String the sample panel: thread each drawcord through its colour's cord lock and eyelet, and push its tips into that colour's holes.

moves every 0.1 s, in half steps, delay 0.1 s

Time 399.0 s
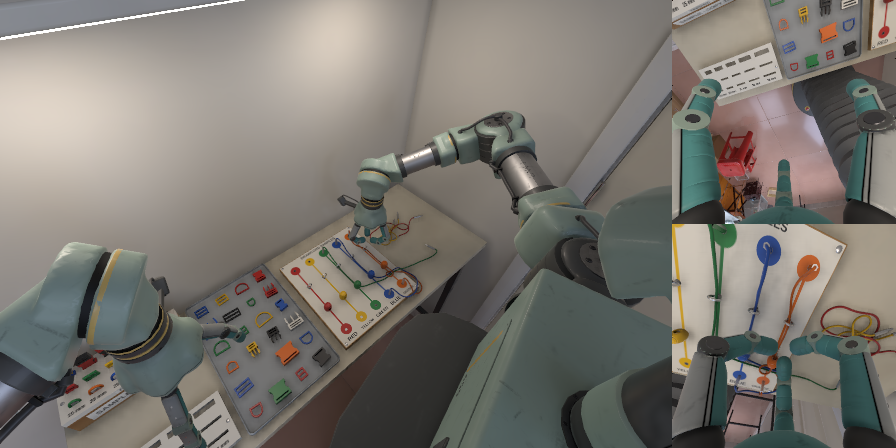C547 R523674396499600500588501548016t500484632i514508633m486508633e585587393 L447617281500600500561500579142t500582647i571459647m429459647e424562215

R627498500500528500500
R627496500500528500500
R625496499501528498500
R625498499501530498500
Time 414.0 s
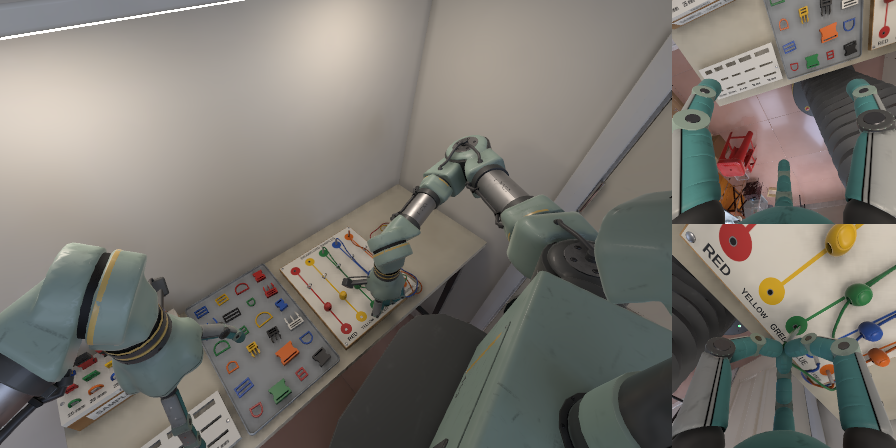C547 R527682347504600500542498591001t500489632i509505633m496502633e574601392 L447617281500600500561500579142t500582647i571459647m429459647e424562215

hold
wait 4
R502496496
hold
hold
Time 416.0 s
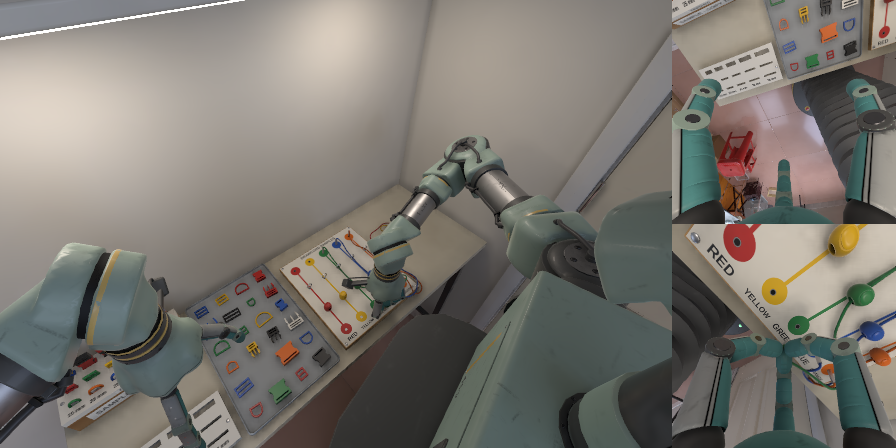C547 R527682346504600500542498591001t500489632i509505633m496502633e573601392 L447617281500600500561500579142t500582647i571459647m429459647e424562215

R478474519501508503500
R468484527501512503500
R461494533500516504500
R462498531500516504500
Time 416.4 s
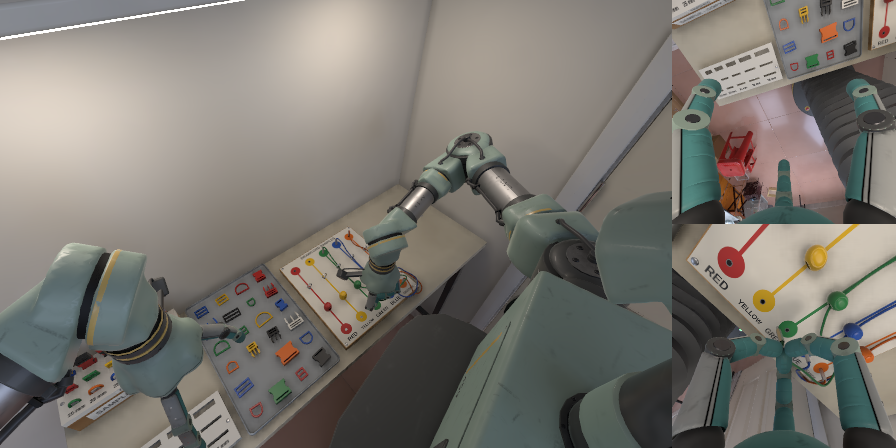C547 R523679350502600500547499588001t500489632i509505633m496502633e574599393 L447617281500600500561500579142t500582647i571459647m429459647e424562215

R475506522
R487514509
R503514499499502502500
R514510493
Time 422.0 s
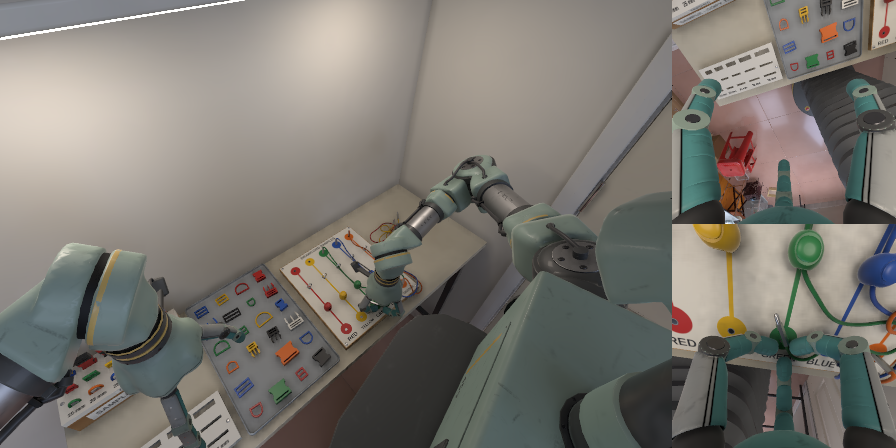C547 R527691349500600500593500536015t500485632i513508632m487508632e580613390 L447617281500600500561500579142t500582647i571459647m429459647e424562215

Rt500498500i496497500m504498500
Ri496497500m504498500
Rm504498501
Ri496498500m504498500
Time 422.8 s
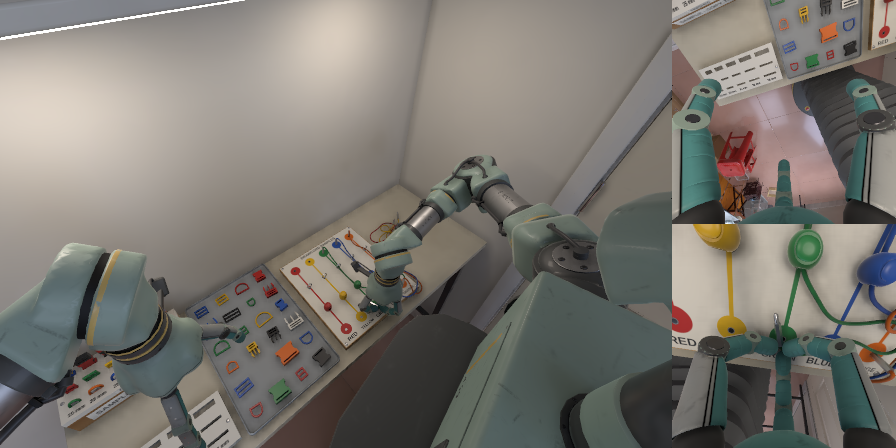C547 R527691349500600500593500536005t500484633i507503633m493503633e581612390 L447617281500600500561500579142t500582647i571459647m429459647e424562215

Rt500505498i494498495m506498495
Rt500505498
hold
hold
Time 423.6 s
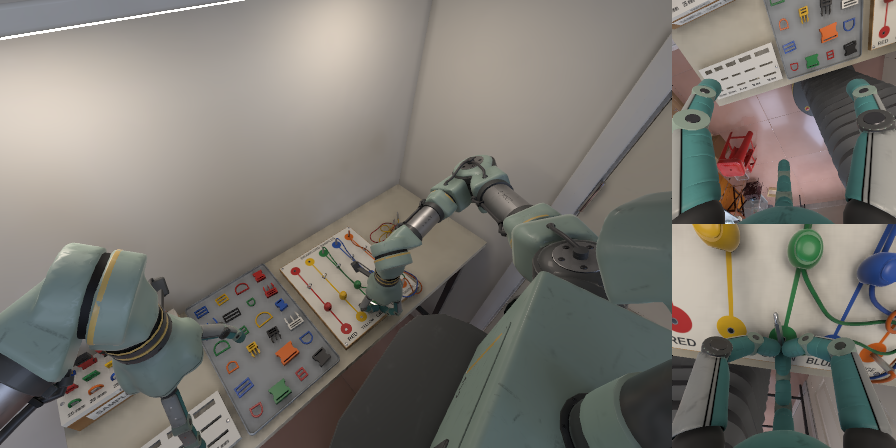C547 R527691349500600500593500536003t500487632i507502633m493503633e580612390 L447617281500600500561500579142t500582647i571459647m429459647e424562215

R501488498t500502499i495499497m505499497
R501478498t500501499i495499498m505499498
R501464498e496478505
R501454498502496501500e495470506
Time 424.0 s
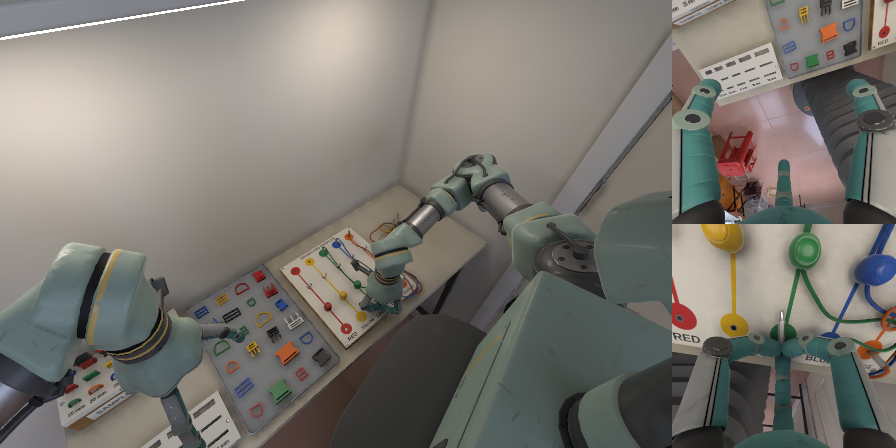C547 R527689349500600500593500537002t500488632i507502633m493502633e581612390 L447617281500600500561500579142t500582647i571459647m429459647e424562215

R499450497501490503500
R500458496504472506500m505499497
R498466495507448510500
R498478495507444510500t500504501i498501499m502501499
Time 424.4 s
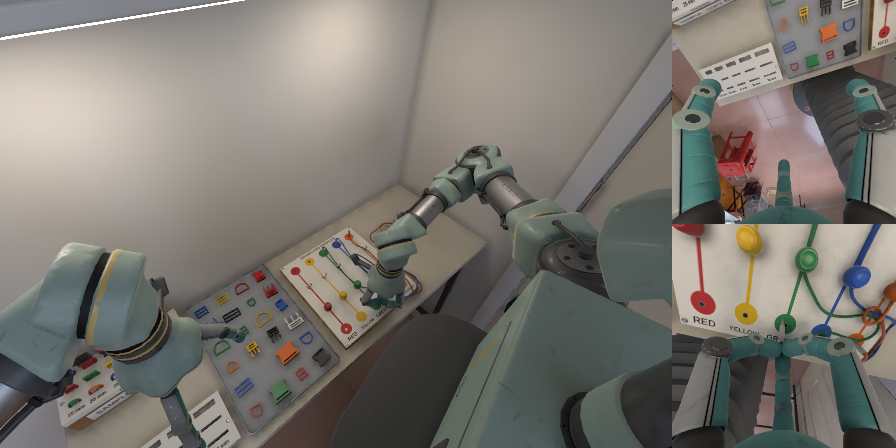C547 R527681349497600501589502546002t500488631i507502633m493502633e581606391 L447617281500600500561500579142t500582647i571459647m429459647e424562215

R497488497504462506500
Rt500504501
R501498498t500505500
Rt500505500
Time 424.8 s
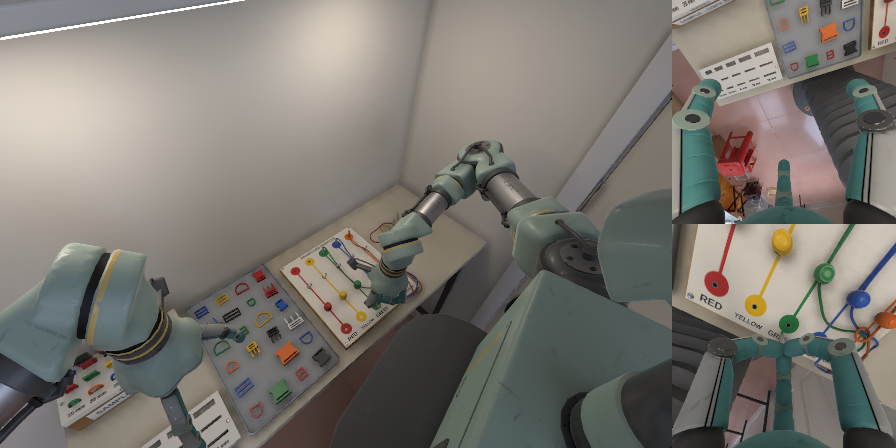C547 R526679348493600503576503565000t500491633i507504634m493504634e581604392 L447617281500600500561500579142t500582647i571459647m429459647e424562215

Rt500505500
Rt500506500
Rt500502499m502498498
Rt500503497i494496496m505496496
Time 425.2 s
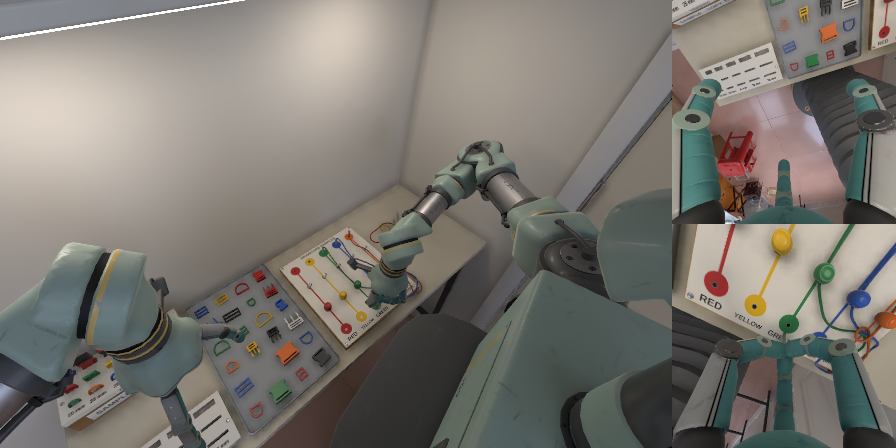C547 R526679348494600503576503565000t500496634i507505634m493505634e581604392 L447617281500600500561500579142t500582647i571459647m429459647e424562215

Rt500504497i493495495m507494495
Rt500504497m507495495
hold
hold
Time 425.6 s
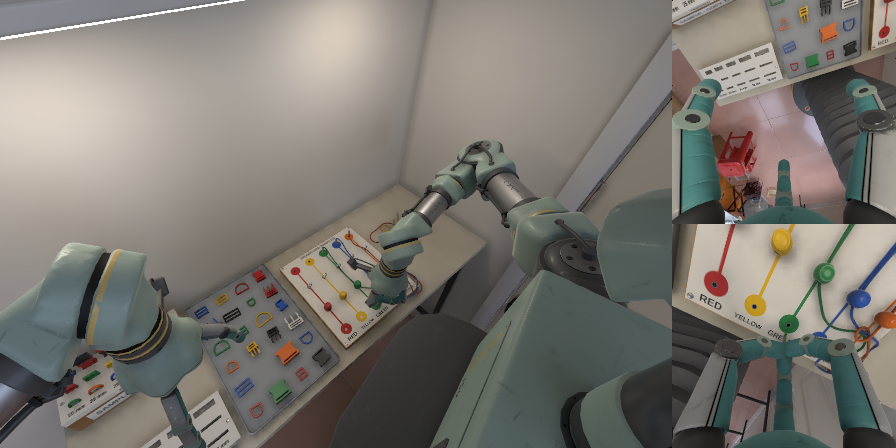C547 R526679348494600502576503565000t500495633i507504634m494504634e581604392 L447617281500600500561500579142t500582647i571459647m429459647e424562215

hold
hold
hold
hold
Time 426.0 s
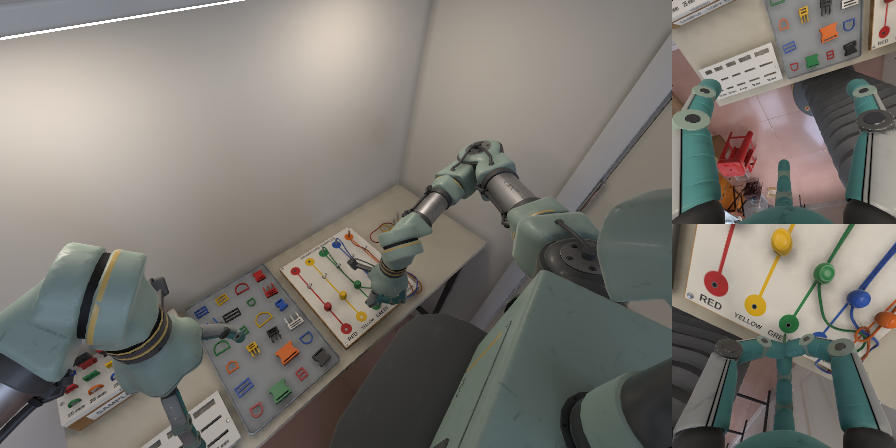C547 R526679348494600503576503565000t500495633i507504634m494504634e581604392 L447617281500600500561500579142t500582647i571459647m429459647e424562215

R501498498503500499500
R497500497511500496500
R491500496521500492500
R487502494528500491500
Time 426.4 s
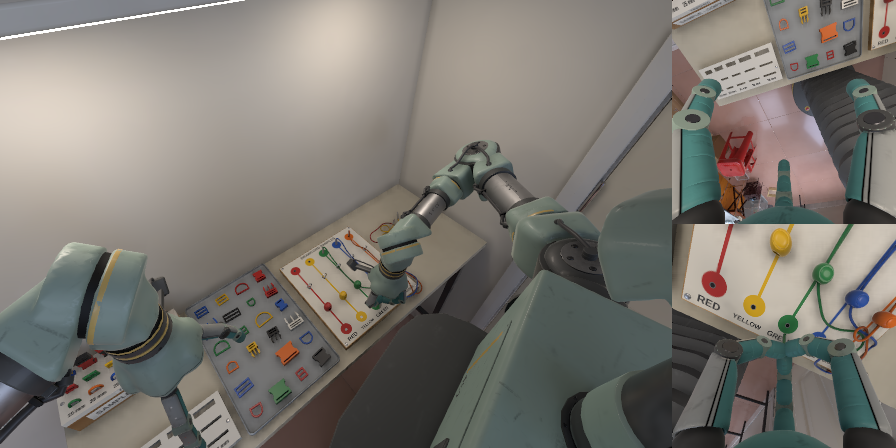C547 R526679348495600506576500565000t500495633i507504634m494504634e579604392 L447617281500600500561500579142t500582647i571459647m429459647e424562215

R486502496531502490500
R489502495531502490500
R489500495528502491500
hold
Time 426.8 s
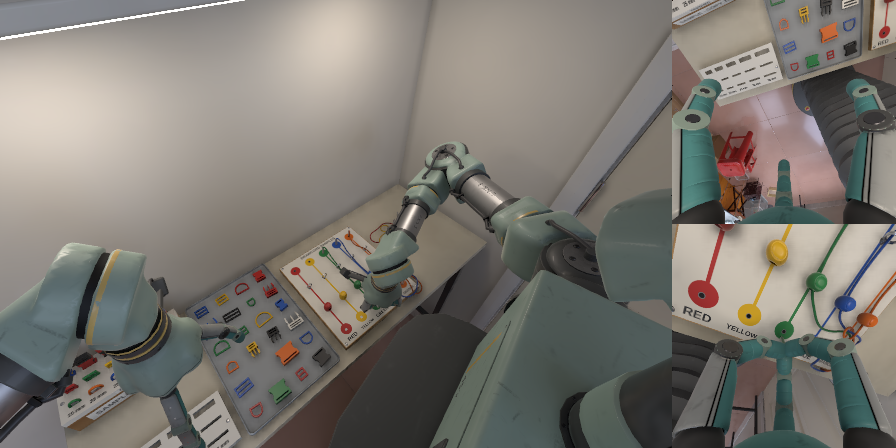C547 R523680348501597524576483562000t500495633i507504634m494504634e563604390 L447617281500600500561500579142t500582647i571459647m429459647e424562215

R498498499508500497500
hold
hold
hold
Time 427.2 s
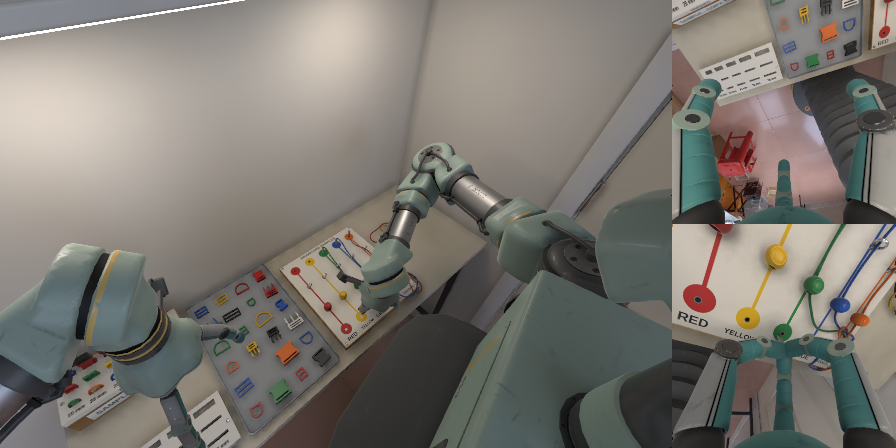C547 R523680349503595530576478561000t500495633i507504634m494504634e555604389 L447617281500600500561500579142t500582647i571459647m429459647e424562215

R501498498
hold
hold
hold
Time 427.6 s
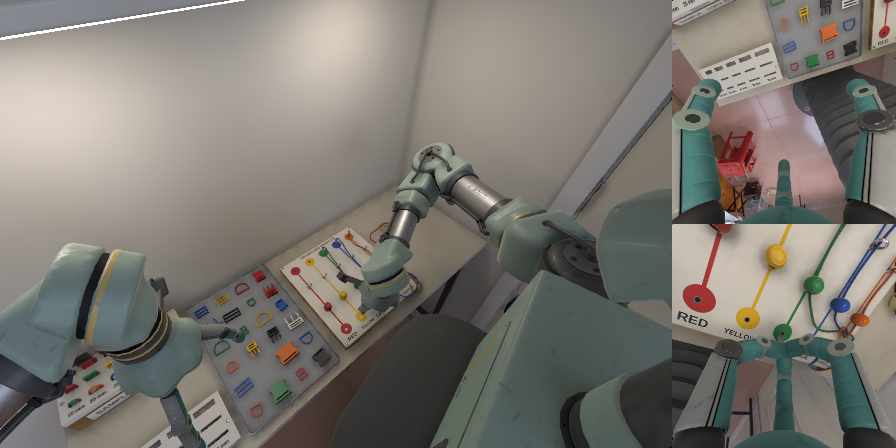C547 R523680349503595530576478561000t500495633i507504634m494504634e555604389 L447617281500600500561500579142t500582647i571459647m429459647e424562215

hold
R502498501
R503498503
R505498504
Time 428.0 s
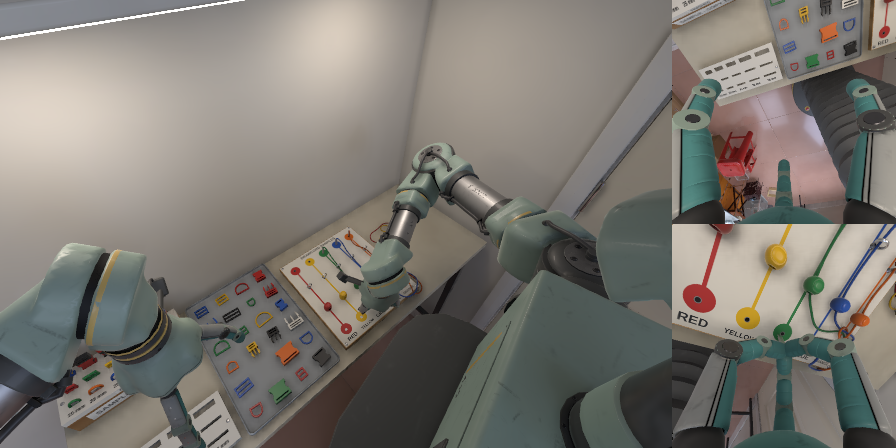C547 R523680349503595530576478561000t500495633i507504634m494504634e555604389 L447617281500600500561500579142t500582647i571459647m429459647e424562215

R505498504
R505498504
R504498506
hold
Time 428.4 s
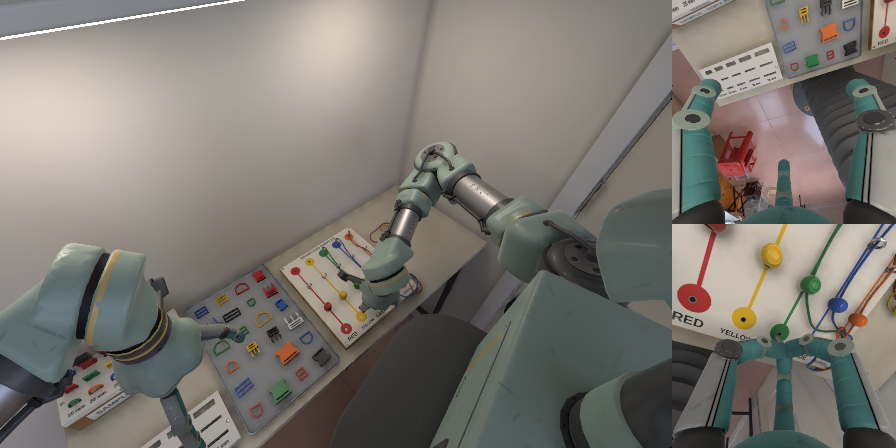C547 R523680350503595530576478561000t500495633i507504634m494504634e556604389 L447617281500600500561500579142t500582647i571459647m429459647e424562215

hold
hold
hold
hold
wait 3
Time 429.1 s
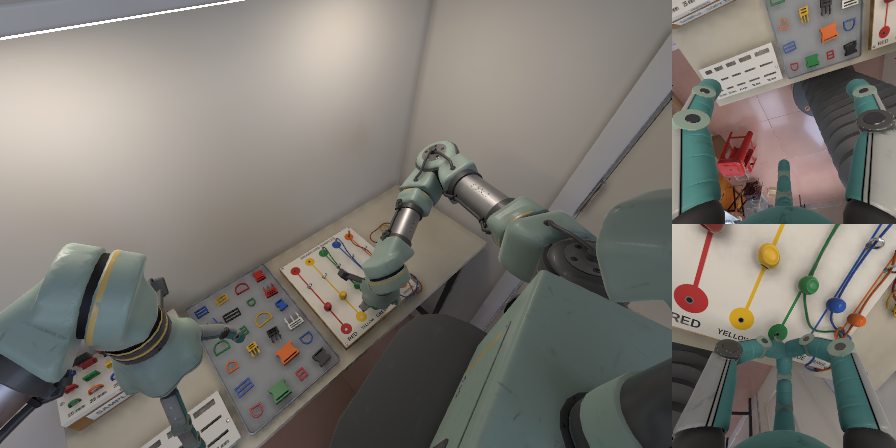C547 R523680350503595530576478561000t500495633i507504634m494504634e557604389 L447617281500600500561500579142t500582647i571459647m429459647e424562215

hold
R495486496496494498500
R485474493488486497500
R468474488477472496500
R455486484467462496500
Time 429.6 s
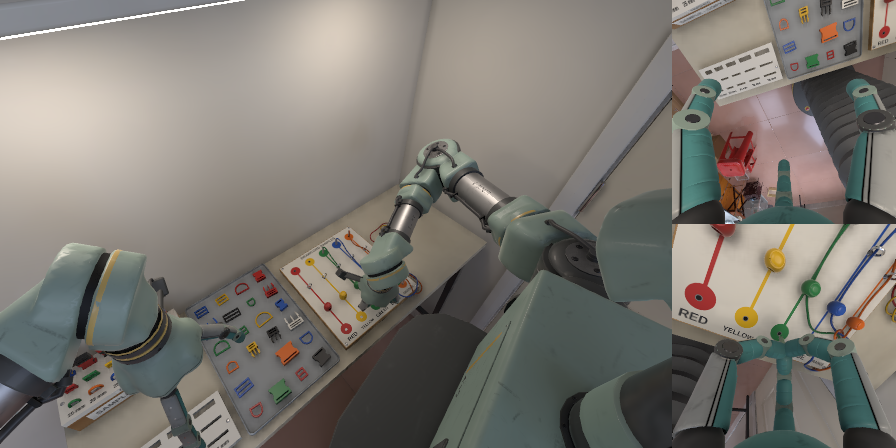C547 R522678350503597526572480566000t500495633i507504634m494504634e557602390 L447617281500600500561500579142t500582647i571459647m429459647e424562215

R447496481461454498500
R448500483462456501500
R464508488473468501500
R483516494486482502500
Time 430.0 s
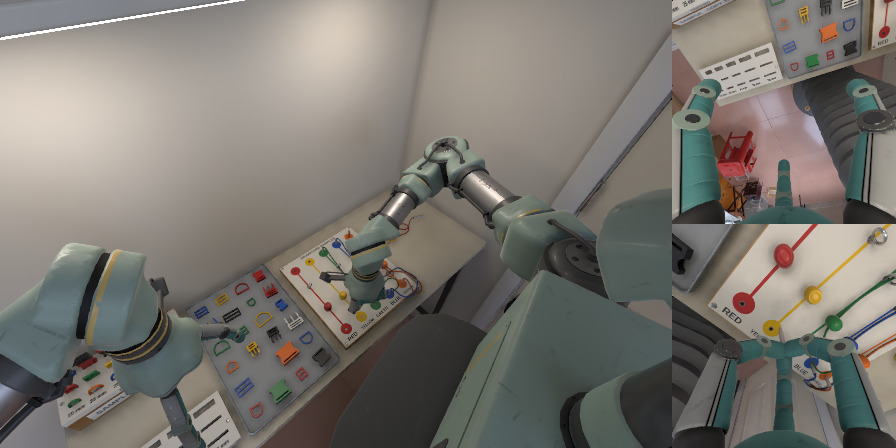C547 R512677346501600504551496586000t500495633i507504634m494504634e561601391 L447617281500600500561500579142t500582647i571459647m429459647e424562215

R503518499
R515512505
R525508509500500500500
R526506510
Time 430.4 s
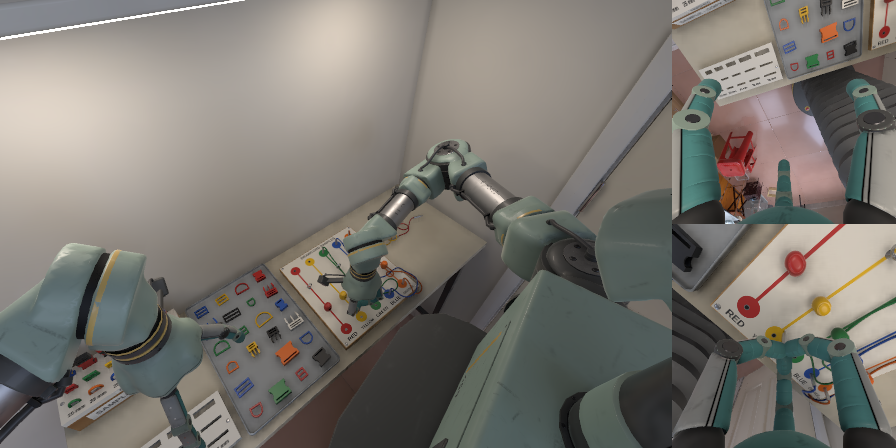C547 R512680346500600500547500588000t500495633i507504634m494504634e563603391 L447617281500600500561500579142t500582647i571459647m429459647e424562215

R526510510
R526514510
R525520509
R523522508
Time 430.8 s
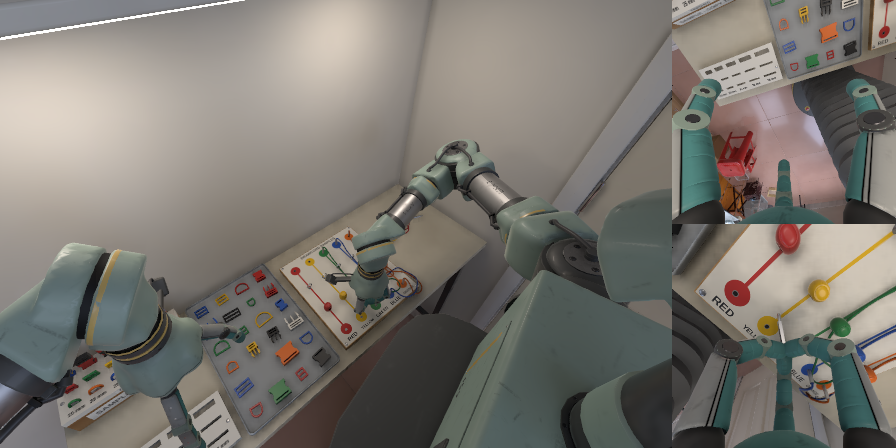C547 R517683348500600500547500588000t500495633i507504634m494504634e568603391 L447617281500600500561500579142t500582647i571459647m429459647e424562215

R518524508
R515524507
R512526503
R508526501
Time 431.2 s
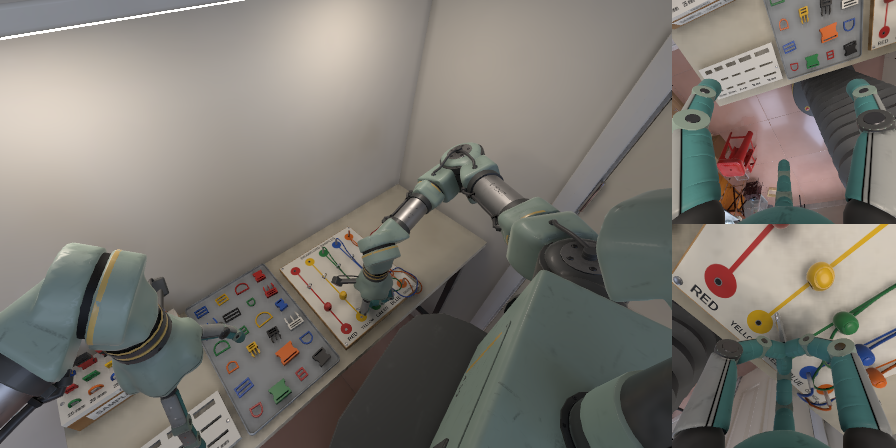C547 R520687350500600500547500588000t500495633i507504634m494504634e572605391 L447617281500600500561500579142t500582647i571459647m429459647e424562215

R504518500
hold
hold
hold
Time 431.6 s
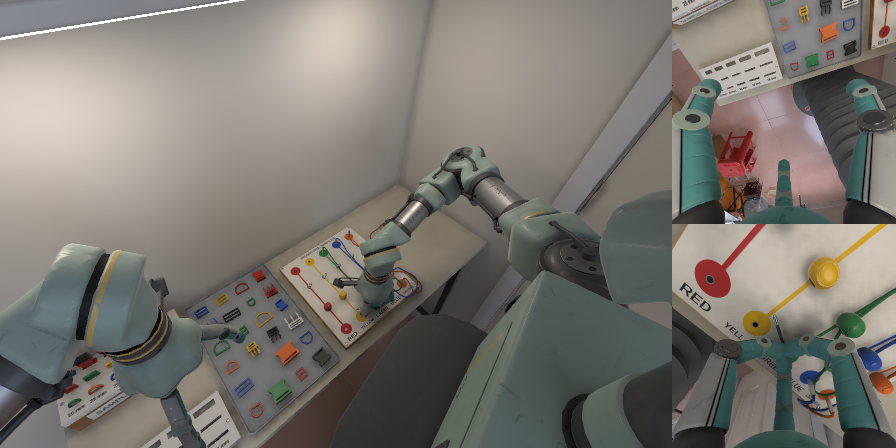C547 R521689350499600500547500588000t500495633i507504633m494504634e573607391 L447617281500600500561500579142t500582647i571459647m429459647e424562215

hold
Rt500501498i496498497m503498496
Rt500494499i502502499m497501498
Rt500490500i506504499m493504499
Rt500489501i507505501m493505500
Rt500492502i508506502
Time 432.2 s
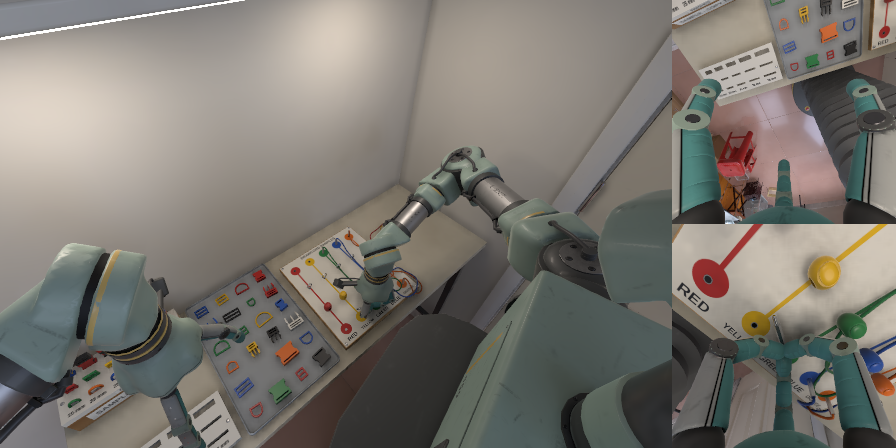C547 R521690350500600500547500588002t500492630i508504631m491505632e573607391 L447617281500600500561500579142t500582647i571459647m429459647e424562215

Rt500494503i505503502m497501501
Rt500495504i501501501
R501498498
R500480500500496500500t500500501
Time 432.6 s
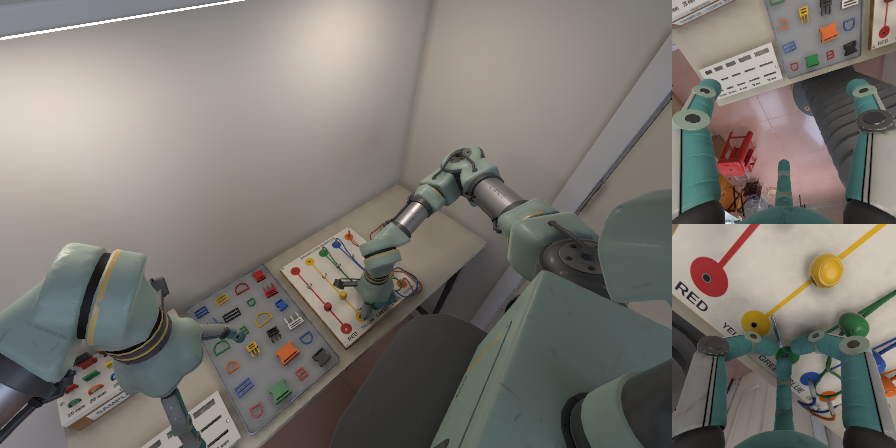C547 R521691350500600500547500588017t500483633i515509633m486508633e573608391 L447617281500600500561500579142t500582647i571459647m429459647e424562215

R500464500500490500500t500501500
R503464503500472500500t500502499
R506478505500452500500t500501499
R507490508500436500500
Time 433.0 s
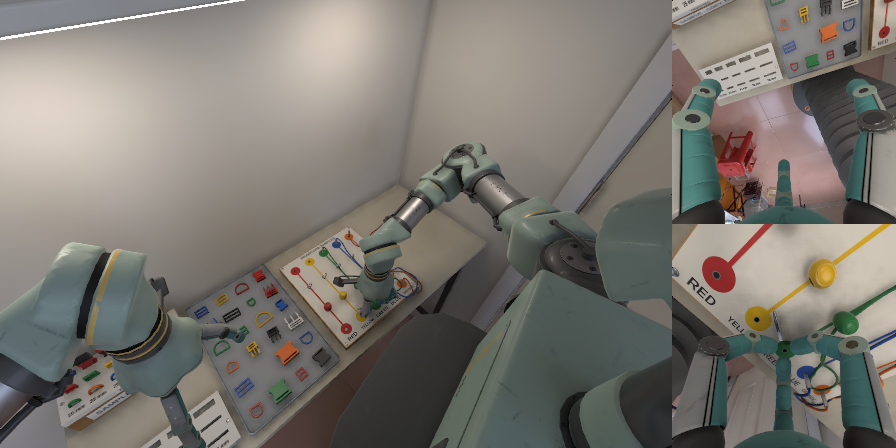C547 R521686350500600500541500591017t500483633i514508633m486508633e573605392 L447617281500600500561500579142t500582647i571459647m429459647e424562215

R507494510500432500500
R506496511500430500500
R507496510500432500500
R507496510500442500500
